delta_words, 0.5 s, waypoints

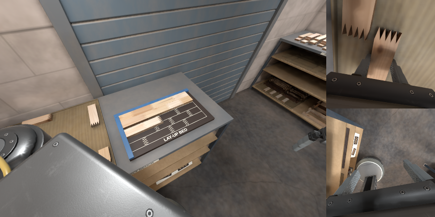R 509 415 162, 0 100 0, 88 0 -48, 110. L -722 625 270, 0 100 1, 87 0 50, 47. Base. Head 29 49. Camera 647, 0 75 66, 100 0 0

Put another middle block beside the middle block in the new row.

R right 0 L up 48 close 14 B500500500
